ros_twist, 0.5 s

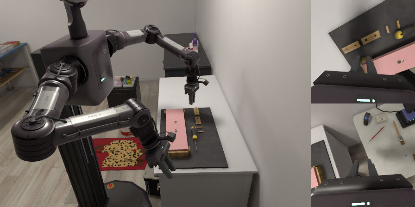R 455 -305 223, 45 -8 -89, -17 -99 0, 26. L 505 387 121, 0 -1 -100, -40 -92 1, 20. Base. Camera 551 -907 863, -18 85 -50, 98 17 -7

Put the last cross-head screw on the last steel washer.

right_twist: {linear: {x: 0.000, y: 0.001, z: 0.000}, angular: {x: 0.00, y: 0.00, z: 0.00}}
right_gripper: {position: 0.026}
left_twist: {linear: {x: 0.042, y: 0.125, z: -0.046}, angular: {x: 0.01, y: -0.01, z: 1.22}}
left_gripper: {position: 0.020}
cmd_vel: {linear: {x: 0.000, y: 0.000}, angular: {z: 0.000}}
